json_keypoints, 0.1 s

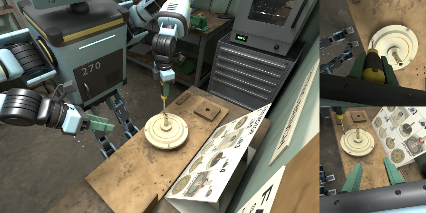R 447 -202 289, 34 70 -63, 93 -15 34, 46. L 405 106 213, 0 0 -100, 89 -46 0, 31. Base. Camera 807 -335 694, -50 51 -69, 73 69 -2
{"right": {"points": [405.9, -286.2, 364.1, 416.1, -197.1, 277.6, 477.8, -207.1, 300.2]}, "left": {"points": [405.3, 105.8, 333.0, 428.3, 94.4, 212.9, 382.6, 118.0, 213.0]}, "base": [0.0, 0.0, 0.000]}

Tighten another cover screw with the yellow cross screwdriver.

{"right": {"points": [406.1, -286.1, 363.9, 416.2, -197.1, 277.5, 478.0, -207.1, 300.0]}, "left": {"points": [405.3, 105.8, 327.5, 412.8, 99.0, 207.5, 398.2, 113.2, 207.5]}}
